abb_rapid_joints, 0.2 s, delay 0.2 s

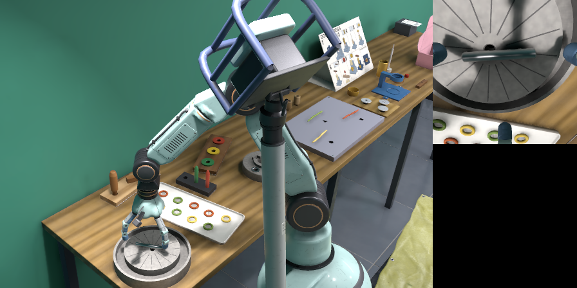R joints -39 18 114 -8 41 46, 327 273 90, 1 1 -100, 100 -1 1, 125, tips 0 -70 147, 61 35 147, -61 35 147. Torso joints 261. Base. Camera -550 981 1140, 55 -63 -54, -73 -68 4
MoveAbsJ [-38.8,18.1,114.3,-8.3,40.6,45.5], vmax, fine, tool0;
g_MoveTo 124.5;
Set_thumb [0.0,-70.1,147.0];
Set_index [61.0,35.3,147.0];
Set_middle [-60.8,35.1,146.9];
Set_torso [260.6];
Set_base [0.0,0.0,0.0];

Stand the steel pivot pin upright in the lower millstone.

MoveAbsJ [-39.6,19.1,113.1,-8.7,40.9,63.4], vmax, fine, tool0;
g_MoveTo 99.3;
Set_thumb [0.0,-61.1,147.0];
Set_index [47.5,27.2,147.0];
Set_middle [-45.9,26.6,146.9];
